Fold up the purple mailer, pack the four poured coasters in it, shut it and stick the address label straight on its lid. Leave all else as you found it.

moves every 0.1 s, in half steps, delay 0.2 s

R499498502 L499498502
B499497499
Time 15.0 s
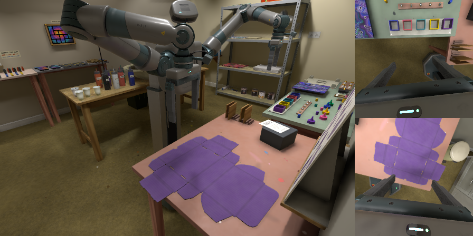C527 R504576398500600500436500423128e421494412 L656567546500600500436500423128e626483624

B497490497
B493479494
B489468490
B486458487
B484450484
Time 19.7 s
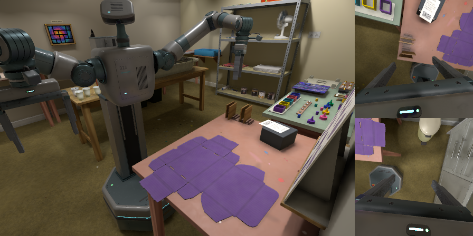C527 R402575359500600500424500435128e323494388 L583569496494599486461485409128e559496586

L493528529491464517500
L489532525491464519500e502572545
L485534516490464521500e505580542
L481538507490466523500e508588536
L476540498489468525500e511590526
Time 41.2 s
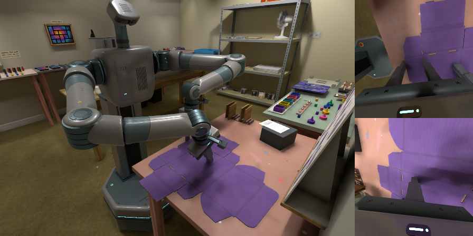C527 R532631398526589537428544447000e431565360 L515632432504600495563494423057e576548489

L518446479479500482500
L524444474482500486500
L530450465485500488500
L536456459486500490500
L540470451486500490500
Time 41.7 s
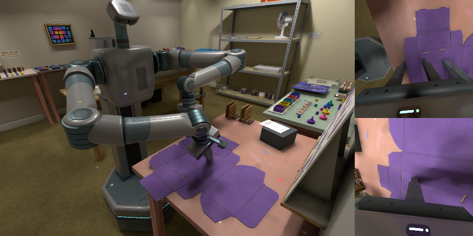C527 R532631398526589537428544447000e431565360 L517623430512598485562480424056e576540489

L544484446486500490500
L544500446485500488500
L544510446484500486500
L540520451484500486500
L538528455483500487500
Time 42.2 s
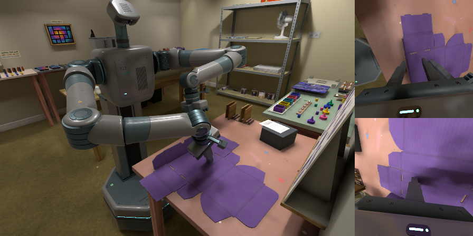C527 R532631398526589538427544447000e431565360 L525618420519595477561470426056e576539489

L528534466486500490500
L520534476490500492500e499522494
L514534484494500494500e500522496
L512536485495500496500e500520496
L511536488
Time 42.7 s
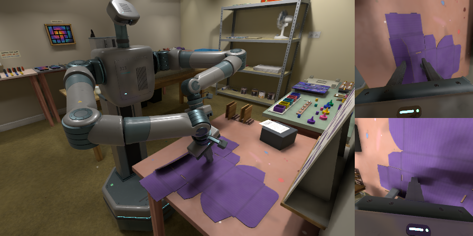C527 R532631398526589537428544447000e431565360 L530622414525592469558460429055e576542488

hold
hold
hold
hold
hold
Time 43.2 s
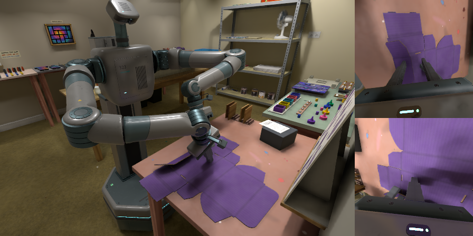C527 R532631398527589537428544447000e431565360 L531624413526591469558459429054e576543488

hold
hold
hold
hold
hold
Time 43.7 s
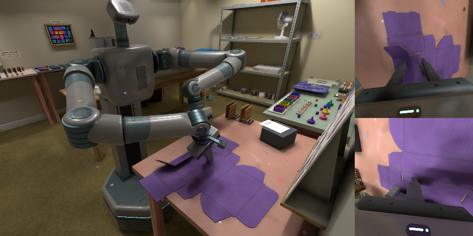C527 R532631398527589537428544447000e431565360 L531625412526591468558459429054e576544488

hold
hold
hold
hold
hold
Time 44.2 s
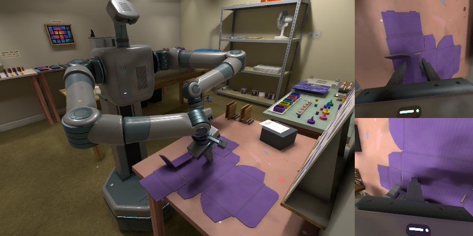C527 R532631398526589537428544447000e431565360 L531625412526591468558459429054e576544488

hold
hold
R502502499500500500500
hold
hold
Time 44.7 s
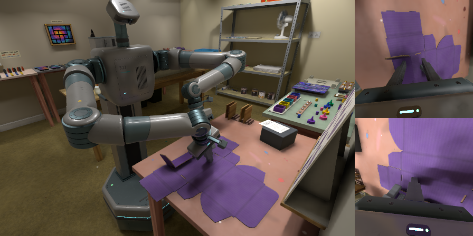C527 R532631398526589537428544447000e431565360 L531625412526591468558459430054e576544488

hold
hold
R500500500
hold
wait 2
R500500500
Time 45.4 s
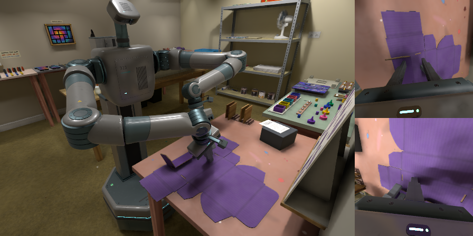C527 R532631398526589538428544447000e430564359 L531625412526591468558459429054e576544488

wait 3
R500500500500500500540 L502510499
L498496504500500500500
L492482510501500502500
L488474519505500504500
L482472523511500510500
L477486528518502522500
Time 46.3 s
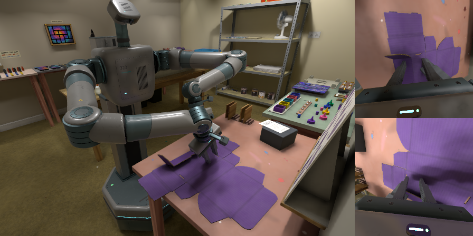C527 R533629399527588538428545447038e431564359 L531624413525592469558460429055e576542488

R490514495 L477506531527502535500
R489516497499500506500 L477524531533504545500
R490514499 L479534530533504550500
R490492499498500504500 L480538522525502541500
R490470499 L487542513516500525500
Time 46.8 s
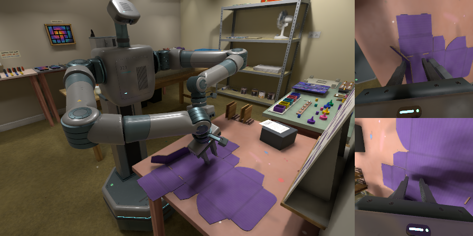C527 R532629398527589538428544447038e430563359 L526625420501599487563489423055e578544493

R489458497 L493542507
R490456492 L495544503502500503500
R481472481497500502500 L497542502e497524495
R469488462492500505500 L498540501e497522495
R449504433485500510500 L498542501e498524497
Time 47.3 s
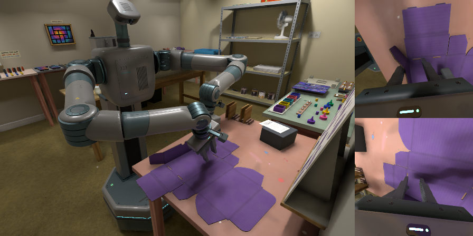C527 R531623397526589537427543447040e429559358 L525632421490599493564502423054e579550495

R432514406478500514500 Le497524495
R419518388475500516500 L498540504
R413514382473500517500
R410514379471500518500
R410514382474498519500
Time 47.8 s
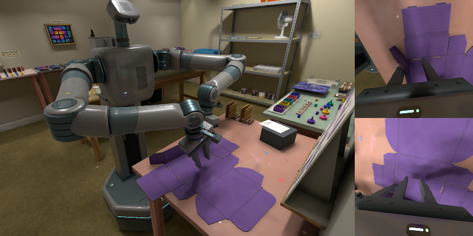C527 R518624382519595525425530442040e420554355 L525632421492599491564498423054e579549494

R424512397476498518500
R438510416481500514500
R457516442485500510500
R472522463490500506500
R486532481
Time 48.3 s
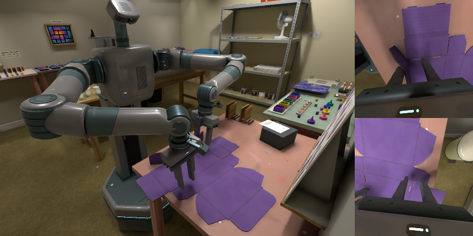C527 R502627360508599508423511438040e412551352 L525632421493599491564498423054e579549494

R497534492e506508501
R501526497
R503514501
hold
hold
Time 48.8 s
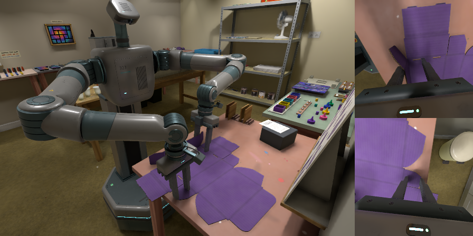C527 R499632357506600505423508437040e412551352 L525632421493599491564497423054e579549494

R500500500
R497492502
R490492499502504499500
R485494498502506499500
R485506498500506500500
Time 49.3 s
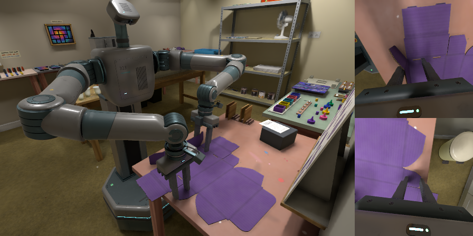C527 R499631357506600505422508438040e411551352 L525632421493599491564498423054e579549494

R490514499
R496514498
hold
R501504497
hold
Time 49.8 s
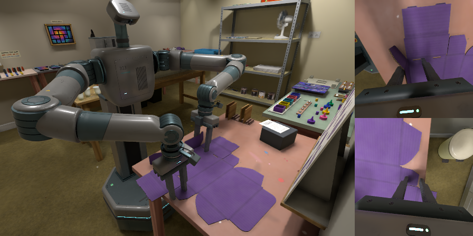C527 R496632357506600505421508440040e409552351 L525632421493599491564498423054e579549494

hold
R509502504
R517502508
R518500510
R514500508
R509492504502502499500
R510480505
R514464508
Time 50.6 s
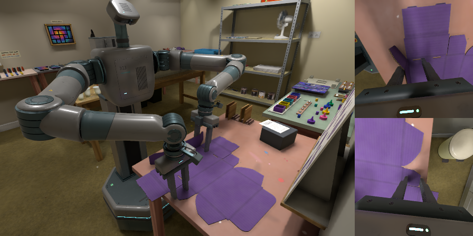C527 R498632357505600504420507440041e411552352 L525632421493599491564498423054e579549494

R517454513
R522452517
R530454521502498499500
R536460527503498501500
R541470531508498505500
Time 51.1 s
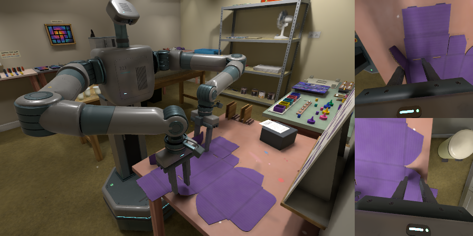C527 R500624359505600504420507441041e413547352 L525632421493599491564498423054e579549494

R541486528519500516500
R538502526533500527500
R527518521541498536500
R518532514545496538500
R511542510543496535500
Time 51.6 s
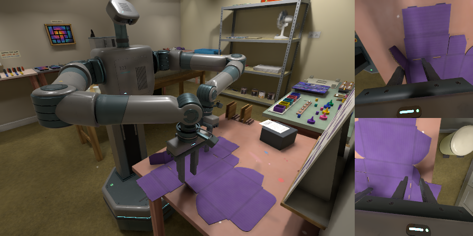C527 R506618363494599515419504441042e429546357 L525632421493599491564497423054e579550494

R508548509540496529500
R509550511531498519500
R511546514520498506506
hold
hold
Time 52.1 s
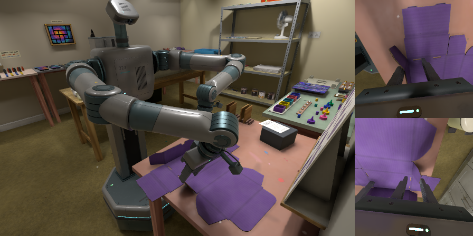C527 R505618362467587537420494441045e451552370 L525632421493599491564497423054e579550494

hold
R521538522
hold
hold
R517538520509500487490
R513538518
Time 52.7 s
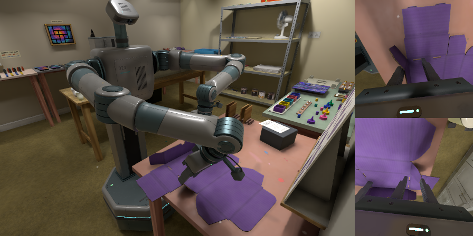C527 R504619361465586537420493440045e451552370 L525632421493599491564497423054e579550494

R515540517510498486460
hold
hold
hold
hold
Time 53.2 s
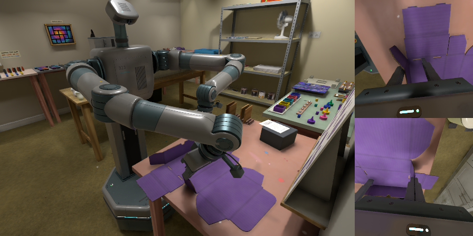C527 R506618363468587539420498439004e451551370 L525632421493599490564497423055e579550494

hold
R497530502501500497500
hold
hold
hold
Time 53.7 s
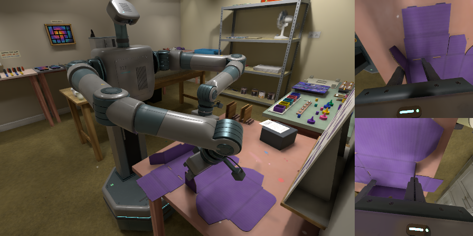C527 R506620363470586541420501440002e450553369 L525632421492599490564497423054e579550495

R498534501497500499508
R499536503
hold
R498522501500500500508
hold
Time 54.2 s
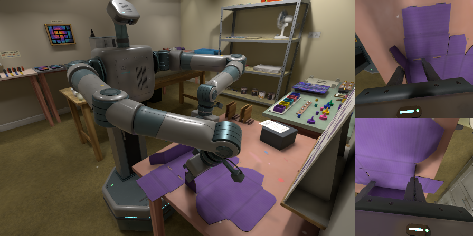C527 R506623364470587540420500440003e449554369 L525632421493599491564498423054e579550494

hold
hold
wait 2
R498504501492500495490
R495500503484500489500
R493496507474500481500
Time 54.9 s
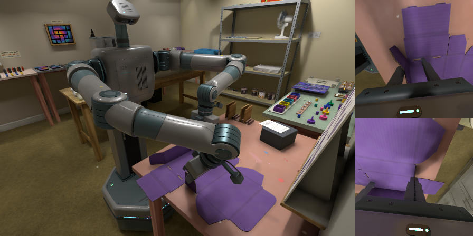C527 R506623364471587540420500440003e448555368 L525632421492599491564498423054e579549494

R489494509465500475500
R487494513459500469500
R486494516453500466500e396454454
R483496518451500462500
R483498518448498462500
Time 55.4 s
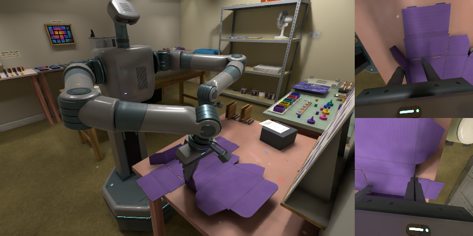C527 R505622366488598516420500440002e428548357 L525632421492599491564498423054e579549494

R482500521450498461500
R482502521448498462500
R482504521449498463500
R484508519449498463500
R486510518452498464500
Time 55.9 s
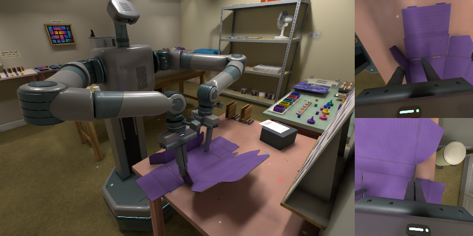C527 R501622370517596478420500440002e413542352 L525632421492599491564498423054e579549494

R486510518456498466500
R488508515468500475500
R494506509482500486500
hold
R499502503
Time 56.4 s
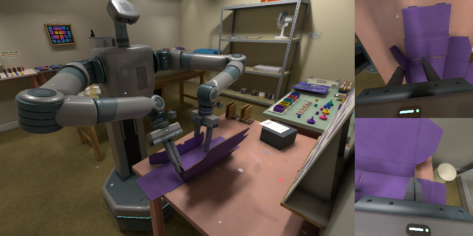C527 R499623373537579451420501440002e412548352 L525632421492599491564498423054e579549494

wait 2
R495510508499500503505
R491516515
R488524519
R487532520504498502500
R491538515504498502505
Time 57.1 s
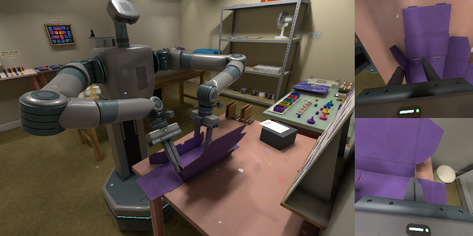C527 R498624374538577449420500440003e413549352 L525632421492599491564498423054e579549494

R495542508
R499544503
R502546499
R505546497
R505542497
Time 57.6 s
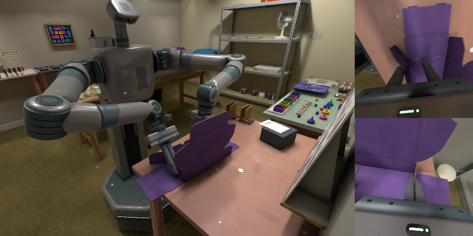C527 R496630376538578450420500440003e414553352 L525632421493599490564497423054e579549494

R505534497
hold
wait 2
R504534495505500504490 L493516504506502506485
L490492504505504504500
L484456505503508501500
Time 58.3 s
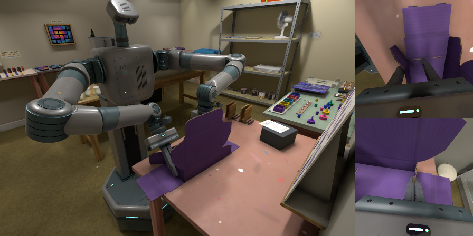C527 R496630376538577449420500440003e414555353 L525632421493599490564497423055e579550494

R504536495 L480420506502508499500
L489396505499508498500
L499400506498508497500e502434511
L516424507496520493500
L525448506493538488500
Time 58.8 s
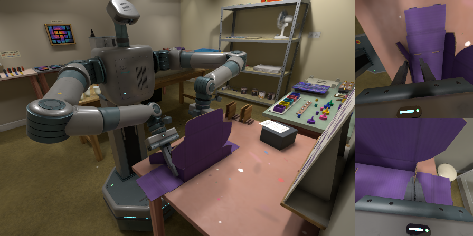C527 R496630376538577449420500440002e414555353 L522620422494599491560496420040e579541494

L534474505490556485500
L535492504487568480500
L539500502486574478500
L537504503485578476500e513498539
L539506502483578477500e512498546
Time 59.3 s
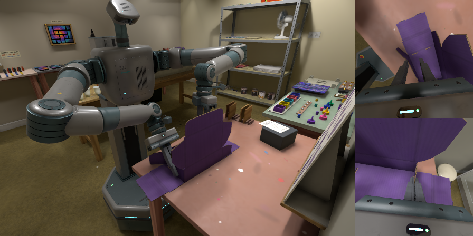C527 R496630376538577449420500440002e414555353 L528611423499599485530486406040e580536500

L536506501483578477500
L536506501483578477500
L535506499485578476500
L537508498483578477500
L539510499483578477500
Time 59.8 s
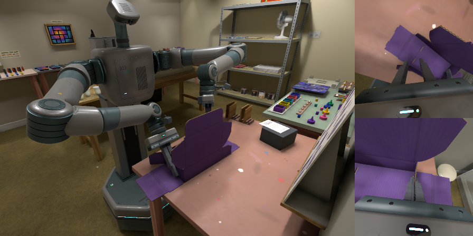C527 R496630376538577449420500440002e414555353 L536612424504596471466474410040e583537511

L546514497482576478500e513516574
L554522497480574479500e510518576
L574538489480558487500
L588556485481542496500
L592562481483522503500
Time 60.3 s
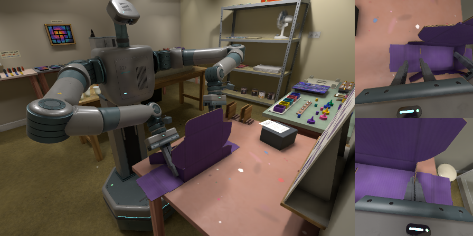C527 R496630376538577449420500440002e414555353 L544614423499591459424472441040e586541526

L585556478487512506500
L570540468490506504500
L556524458
L543512447
L532506442498500501500
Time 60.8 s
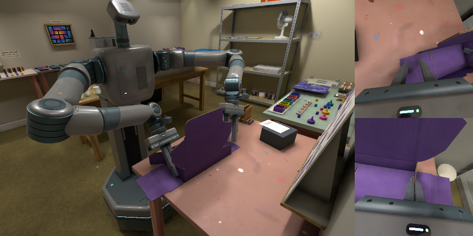C527 R496630376538577449420500440002e414555352 L561625419491586450417466456040e586549532

L510502444e497498450
L488502451
L470500462
L463500478
L460500504
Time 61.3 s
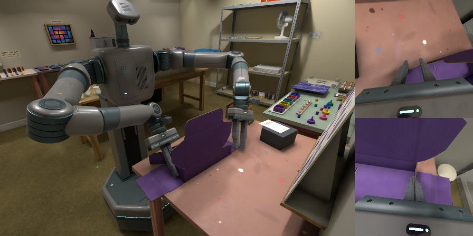C527 R496630376538577449420500440002e414555353 L565626408490586449417465457040e586549523

L457502525
L450502533502498496500
L445504532506496494500
L439504519510494489500
L435506505512492485500
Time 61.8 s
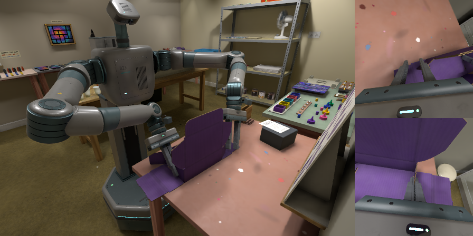C527 R496630376538577449420500440002e414555353 L554626411492586450417467455040e586549523

L433506487514492482500
L438508473514492482500e479484391
L449506456514492482500
L460506447512492485500
L477506444
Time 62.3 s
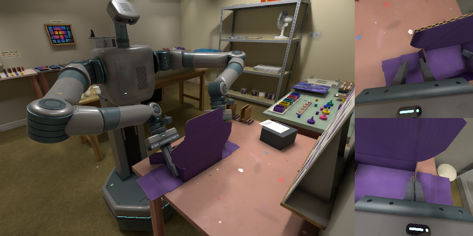C527 R496630376538577449420500440002e414555353 L542627409506591458417481448039e583546506

L491504451504498495500
L499502468
hold
L502500492500500500500
hold
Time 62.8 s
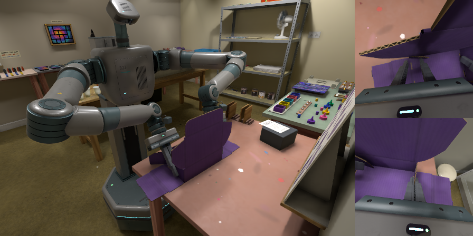C527 R496630376538577449420500440002e414555353 L539628401511592462417487445040e578546494

hold
hold
L501504521504500502500
L503504543508500505500
L511506566514500510500
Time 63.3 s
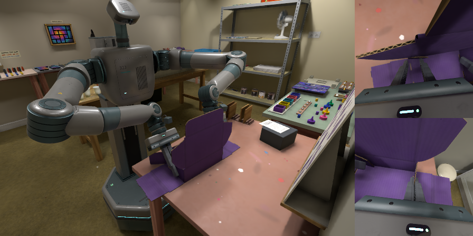C527 R496630376538577449420500440002e414555353 L539627401511592462417487445040e579545494

L518502574518500514500
L521490572522500517500
L517474565522500517500
L510450565526500519500
L503434569530500521500
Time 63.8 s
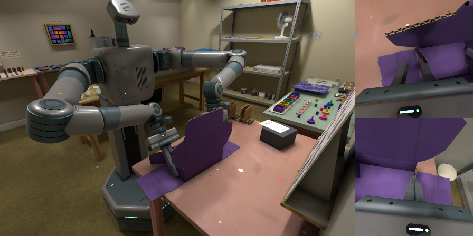C527 R496630376538577449420500440002e414555353 L541627414503596472418486444040e582543504

L492432571529500520500
L484444569524500516500e504462528
L466466571516500511500e504474528
L452484575e506484536
L440496578e506492536
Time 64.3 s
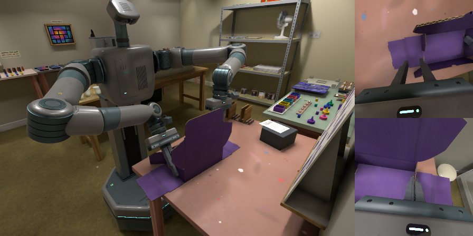C527 R496630376538577449420500440002e414555353 L541615428491599489420486441040e583535512

L439502576e506494536
L448514563
L460528546
L476548526
L490566511
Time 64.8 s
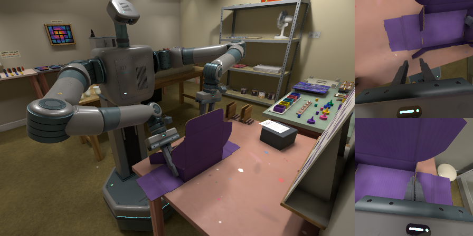C527 R496630376538577449420500440002e414555353 L529615444489599491420486441040e584535518

L501572502
L512566493
L525546480
L538530467
L552514451e498502485
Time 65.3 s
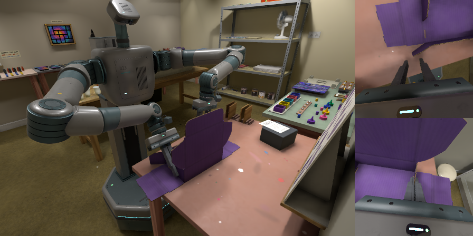C527 R496630376538577449420500440002e414555353 L529628445489599492420486441040e585543517

L558508442e496496479
L551502435
L538502432
L518500430
L500500429
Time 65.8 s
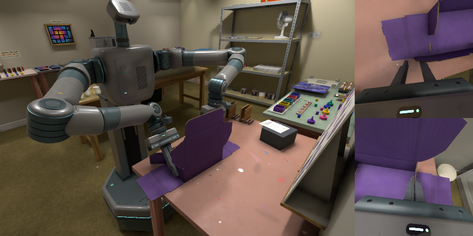C527 R496630376538577449420500440002e414555353 L538630435488599492420486441040e584543512

L477500432
L459500438
L443500453
L436500469
L438502487
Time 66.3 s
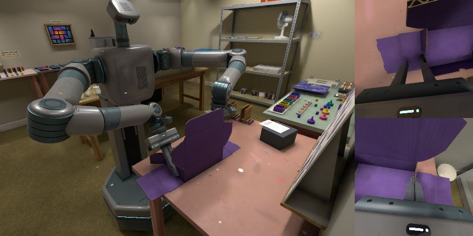C527 R497630376538577449420500441002e414555353 L536630422489599492420486441039e580544499

L448502500
L465502505e494496487
Re497510499
hold
hold
